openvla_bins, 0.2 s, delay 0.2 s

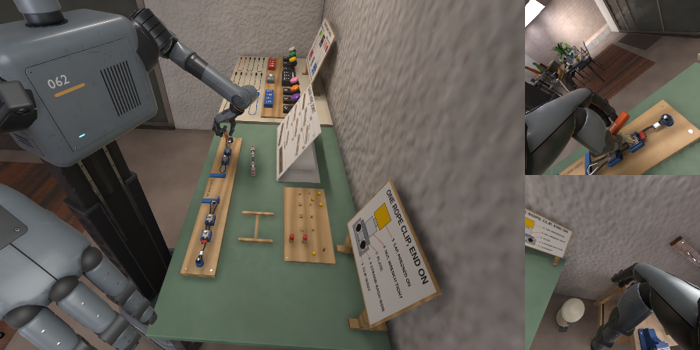R -168 118 255, -2 73 68, 88 33 -34, 96, tips 17 -13 122, 29 106 123, 6 107 125, -18 107 121. L -166 -191 1171, -1 73 69, 100 5 -4, 25, tips 17 -26 123, 25 -67 124, 6 -68 124, -13 -40 67. Base. Camera 794, 2 -73 -68

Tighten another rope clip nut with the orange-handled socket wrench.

128 128 128 128 128 128 255 128 128 128 128 128 128 128 128 128 128 128 128 128 129 127 129 108 110 68 128 128 128 128 128 128 128 128 128 128 128 128 128 128 128
